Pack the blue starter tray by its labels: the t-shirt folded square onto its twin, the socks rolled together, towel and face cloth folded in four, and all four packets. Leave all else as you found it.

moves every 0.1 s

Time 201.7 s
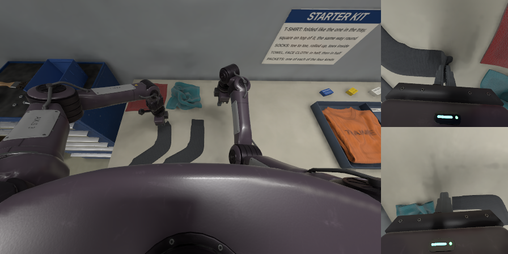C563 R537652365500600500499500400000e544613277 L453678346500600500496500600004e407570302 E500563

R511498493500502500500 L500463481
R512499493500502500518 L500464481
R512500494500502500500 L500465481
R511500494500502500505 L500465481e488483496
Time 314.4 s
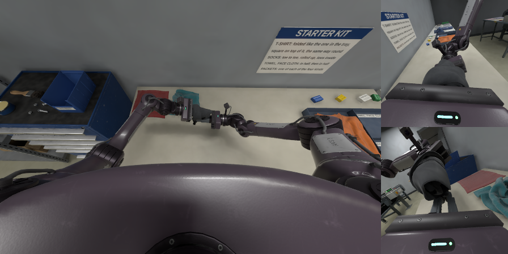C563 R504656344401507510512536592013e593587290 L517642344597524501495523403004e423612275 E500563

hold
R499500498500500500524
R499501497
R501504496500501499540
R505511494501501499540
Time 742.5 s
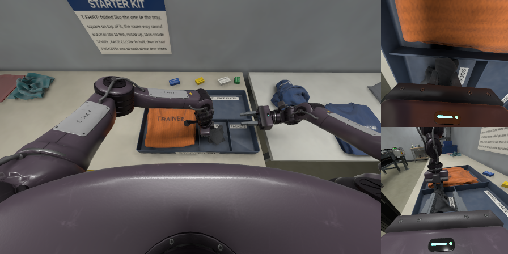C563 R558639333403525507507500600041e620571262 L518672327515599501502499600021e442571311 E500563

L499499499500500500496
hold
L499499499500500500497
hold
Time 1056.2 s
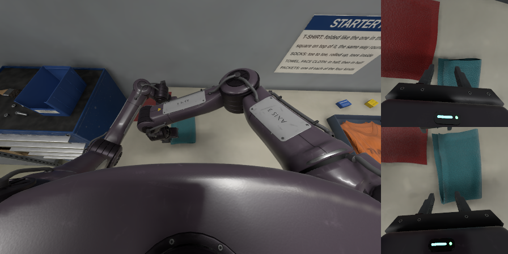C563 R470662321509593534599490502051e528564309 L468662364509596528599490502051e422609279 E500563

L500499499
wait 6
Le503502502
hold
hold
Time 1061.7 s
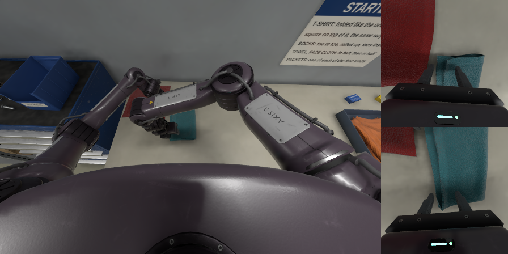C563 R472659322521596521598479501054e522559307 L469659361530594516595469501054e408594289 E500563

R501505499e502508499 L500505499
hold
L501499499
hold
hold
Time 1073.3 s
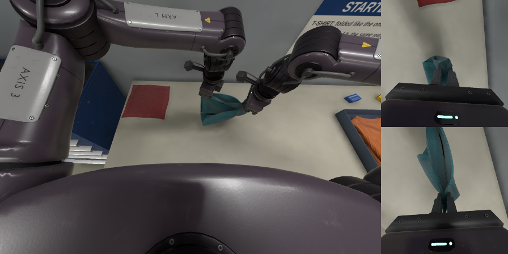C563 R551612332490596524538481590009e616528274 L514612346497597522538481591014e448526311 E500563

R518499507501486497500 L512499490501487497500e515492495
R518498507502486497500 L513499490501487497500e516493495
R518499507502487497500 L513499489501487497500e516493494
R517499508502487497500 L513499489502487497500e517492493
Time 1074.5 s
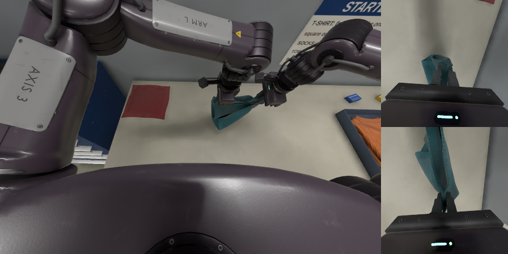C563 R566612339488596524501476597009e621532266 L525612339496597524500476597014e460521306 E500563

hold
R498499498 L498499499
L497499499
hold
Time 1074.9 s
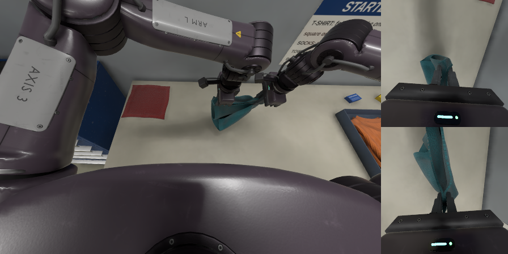C563 R566612339488596524501476597009e621532266 L525612339496597524500476597014e459521306 E500563

R498499499
L499499498
hold
hold
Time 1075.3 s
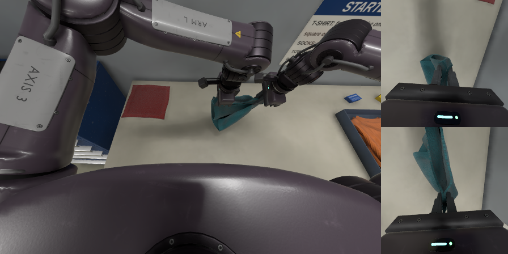C563 R565612339488596524501476597009e621532266 L525612339496597524500476597014e460521306 E500563

hold
hold
hold
R496500495 L496501495
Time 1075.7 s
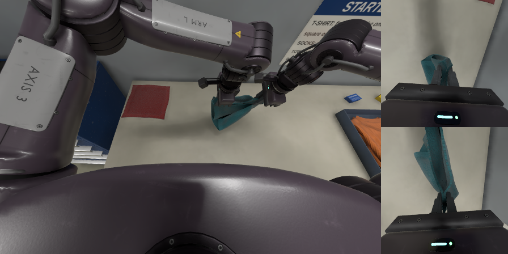C563 R565612339488596524501476597009e621532267 L525612339496597524500476597014e460521306 E500563

R493502491 L492502491
R489504486499500500500 L488504487
R486505483 L485505484499500500500e490496501
R484506482499499500500 L484506482498500500500e491491498
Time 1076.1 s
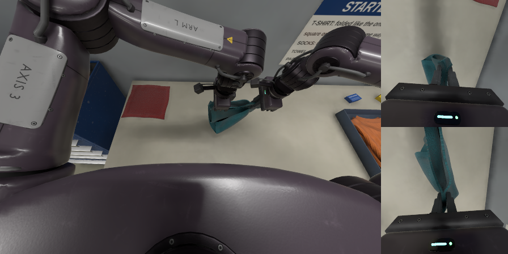C563 R562614335488596524501476597009e621533266 L522614335496597524500476597014e455520307 E500563

R484507482498499500500 L484507483e491493499
R485507483 L485507483499500500500
R485508484 L484508484498500500500
R484508485499500500500 L484508485
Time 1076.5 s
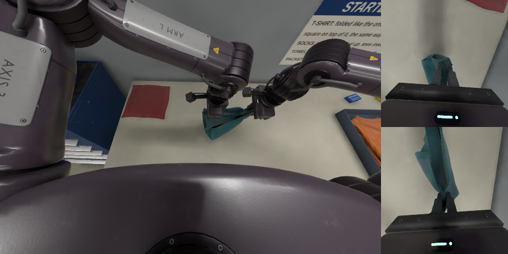C563 R555618327488597522501478598009e620533268 L515618327496598521500479598014e450518308 E500563

R483508485498500500500e495503512 L483508485499500500500
R483507485498499499500e496506513 L483508485498500500500
R483508485498499499500e495504514 L483508485498500500500
R482508485497500500500e493498515 L482508484497500500500
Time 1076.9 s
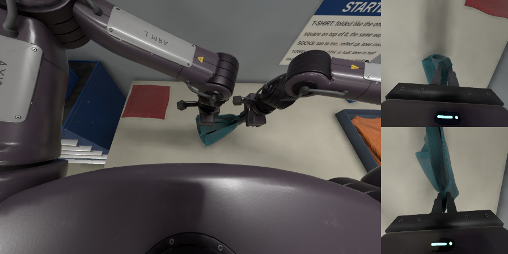C563 R548622321488597519501481598009e618534273 L508621321496598519500481598014e445520309 E500563

R480509484497500500500 L480509484497500500500
R479509484497499500500 L479510484497500500500
R479509485497499500500 L478510485497500500500
R480510485497499500500 L479510486497500500500
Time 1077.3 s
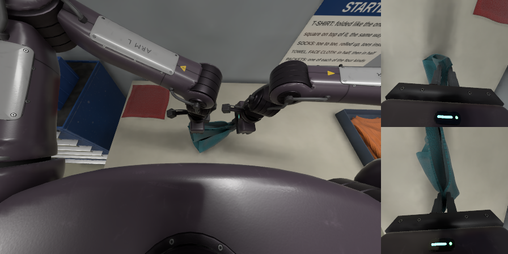C563 R541625315488598515500485599009e613533281 L501625315496599515500485599014e437522310 E500563

R481511487497499500500 L482510487498500500500
R485511490497500500500 L485511490498500500500
R488512493497500500500 L488512494497500500500
R491514499496500500500 L491514499495500500500
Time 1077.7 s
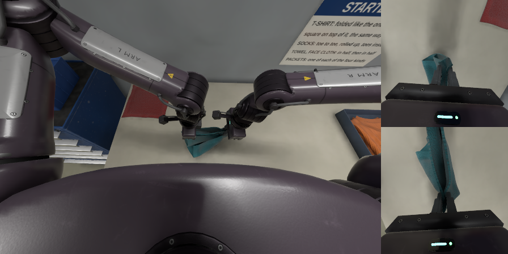C563 R533631310488599510500490599009e608534289 L493631310496599510500490599014e433525311 E500563

R494515504494499499500 L493516504494500500500
R496515509493499499500 L495516510494500499500
R496515514493499500500 L496515514493500499500
R497512516494499500500e489502512 L497511515494500500500
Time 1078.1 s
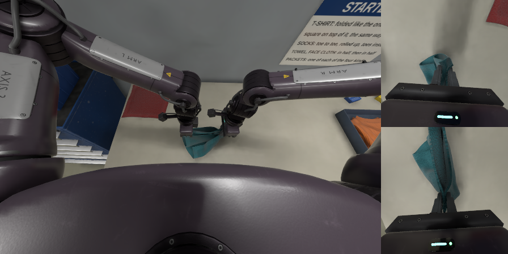C563 R531638315488599501499499600009e603537295 L491638314497600500500500600014e430530312 E500563

R499508515496500500500e488500510 L499508516496500500500
R499505517497500500500 L499506516497500500500
R499505519496500500500 L499505518497500500500
R499504520496499499500 L499504521497500500500
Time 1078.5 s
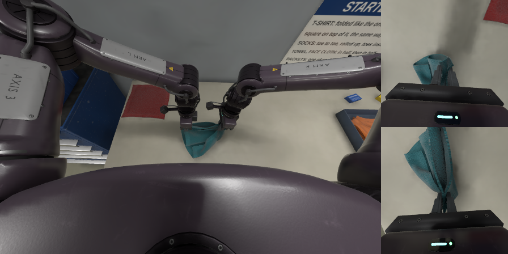C563 R531641321488599495499505600009e598537299 L491641321497600495500505600014e431533312 E500563

R498503521497499499500 L498503521497500499500
R498501518497500500500 L498501517497500499500
R499500512 L498500513
R500499505 L499499506
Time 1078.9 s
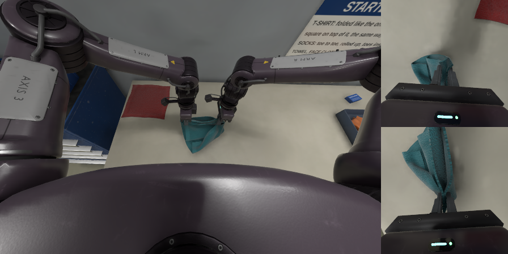C563 R531643330489599490499510600009e594538302 L490642330498599490500510599014e433535312 E500563

R500499501
hold
hold
hold
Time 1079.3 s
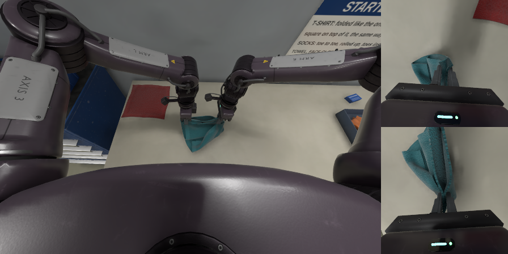C563 R531643331489599491499509600009e594538302 L490642331498599490500510600014e433535313 E500563

R499499499499500500500
L499500500
hold
hold
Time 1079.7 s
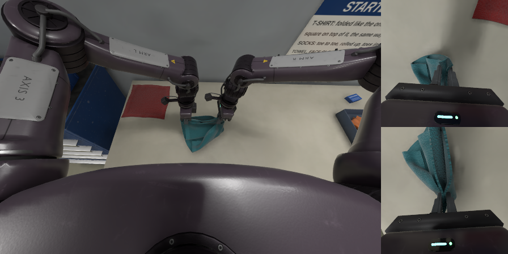C563 R531643331488599490499510599009e593538302 L490642331498599490500510600014e433535313 E500563

hold
R500500502 L499500503499500500500
R500500507499499500500 L499500508
R500501513498499499500 L500501513498500500500
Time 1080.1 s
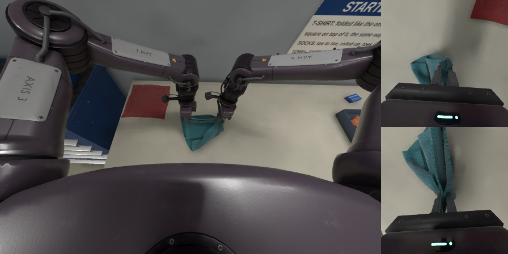C563 R531643334489599489499511599009e593538303 L490643334498599489500511599014e434535313 E500563

R500502517498500499500 L500502516498500500500
R500503517498500500500 L500503518498500500500
R500504517498500500500 L500504517
R500504516498500500500 L500504516499500500500
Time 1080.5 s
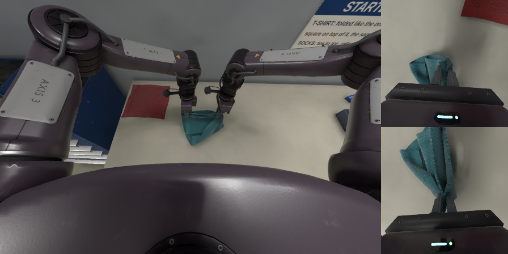C563 R531645342489598486499514599009e587539306 L491645341497599486500514599014e438537313 E500563

R500504516498500500500 L500505516498500500500
R500506515497499500500 L500507515498500500500
R501508515497499500500 L500508515498500500500
R501510515498500499500 L500509515498500500500
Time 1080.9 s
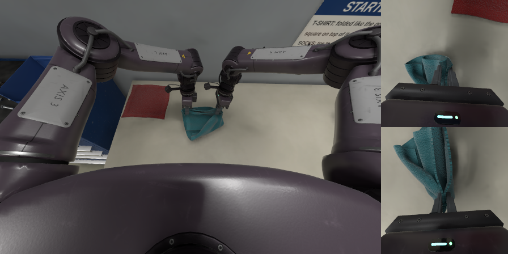C563 R531648349489598482498518598009e581542309 L491648349497598482500518598014e445542314 E500563

R501511513498500499500 L501511514498500500500
R501511512 L501511513e522522499
R501511512 L500512511e520525497
R500513511 L499514510500500500500e523526496
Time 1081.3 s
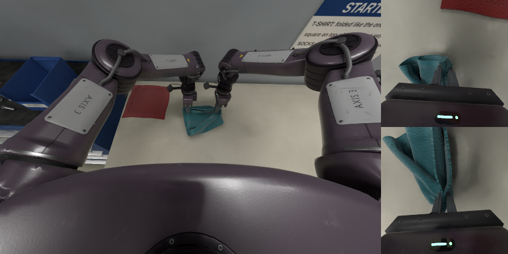C563 R532654355489597480498520598009e573547312 L492655355497598480500520598013e453551313 E500563

R500514510500500500500 L500514509
R501512507 L500512507
R500508504 L500507505
R500504501 L499504500
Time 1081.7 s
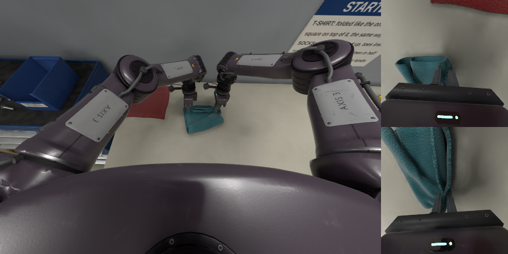C563 R532658358489597480499520598009e569550313 L492659359497598480500520598013e461557310 E500563

hold
hold
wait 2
R500501498
hold
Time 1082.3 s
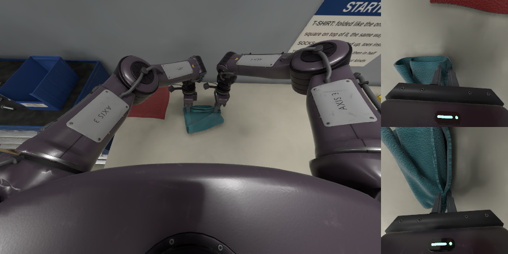C563 R532658359489597480498520598009e568551313 L492659359497598480500520598013e461558310 E500563

L498498496
hold
hold
L498499497
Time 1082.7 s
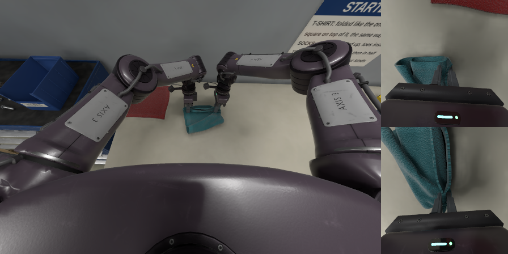C563 R532658359489597480498520598009e568551313 L492659358497598480500520598013e461557311 E500563

hold
R500499499
R500496500501500500500 L498498498501500500500
R499493502503500500500 L498498498503500500500
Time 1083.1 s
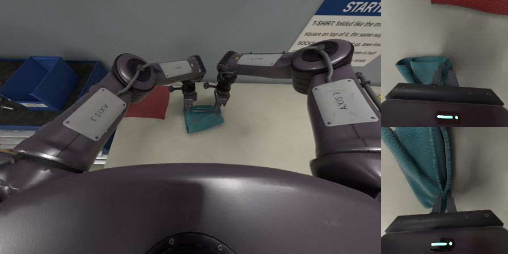C563 R532658359489598481499519598009e569550313 L492659358497598481500519598013e460557311 E500563

R499491505505500500500 L498498499504500500500
R499491507505500500500 L498498499505500500500
R500493507505500500500 L498499500505500500500
R499497508506500500500 L498499502506500500500
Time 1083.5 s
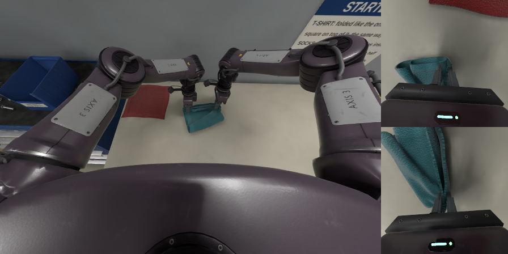C563 R532655362489599489499511599009e572548312 L492658359497599488500512599013e454554312 E500563

R499501508508500500500 L499499503507500500500
R500503507508501500500 L499500504508500500500
R500504506507501500500 L499500504507500500500
R499503504505500500500 L499500503505500500500
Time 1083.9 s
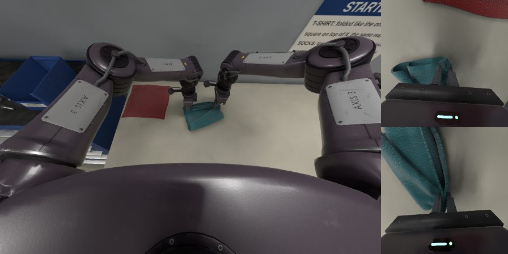C563 R532656366489599499499501600009e574548312 L492658361497600499500501600013e449552313 E500563

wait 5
L499499499
hold
hold
R499499500501500500510 L499500500500500500509
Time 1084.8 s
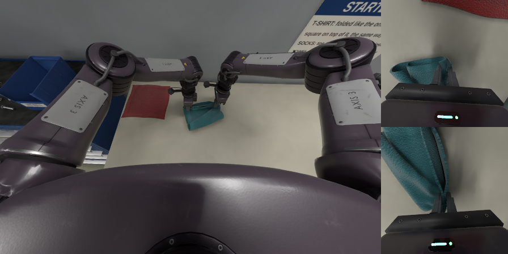C563 R532657366489599500499500600009e575548311 L492659362497600499500501600013e449552313 E500563

R499499503500500500526 L499499502500500500524
R500499506500500500500 L498499506
R499498508502500500540 L498498509502500500540
R498496511506501500540 L499496511506501500533
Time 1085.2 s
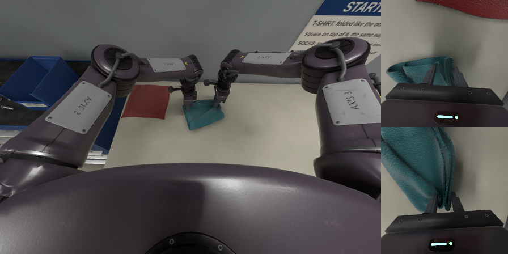C563 R532657369488599500499500600032e573549312 L492659365497600500500500600042e451553313 E500563

R498494512510501500528 L499493512510501500500
R499490508 L498490507507500500500
R500487503503500500500 L499488503
R499485502 L499486501
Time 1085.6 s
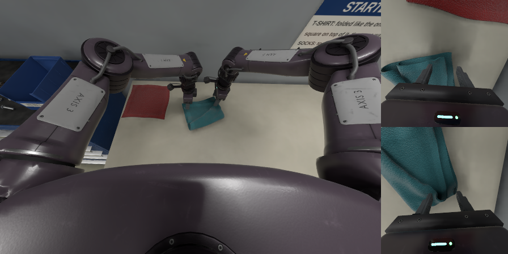C563 R532652374488599510500490599060e576546311 L492654369497600509500491600061e448550314 E500563

R500486500 L499485500
R500486499 L499486499
R501487497500500500496 L499487497500500500495
R502488495 L499488494
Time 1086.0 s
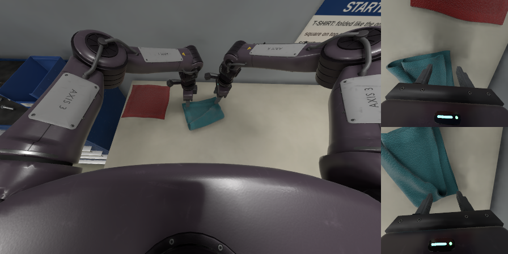C563 R532647373488599510500490600060e578543310 L492649369497600509500491600061e447547314 E500563

R503488494 L499488493
R504488492 L499489492
R505489490 L499489491500500500493
R506490489500500500495 L499489489
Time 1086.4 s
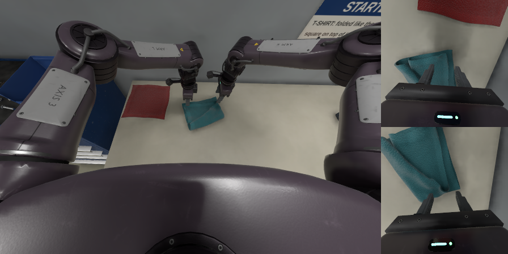C563 R534642371488599510500490599056e582540308 L492644366497600509500491600052e444543314 E500563

R507491488 L499491488
R506492490 L499493489
R504494492 L499494491
hold
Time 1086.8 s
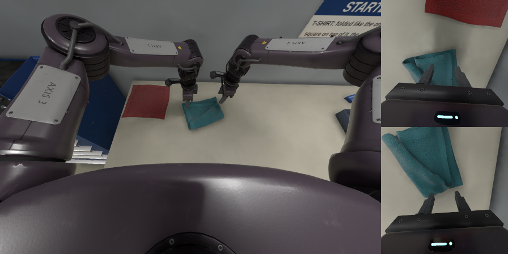C563 R537639367488599510500490599051e586537306 L492641362497599509500491600052e440540314 E500563

hold
R499499499
R499499498
R498499498 L499500498
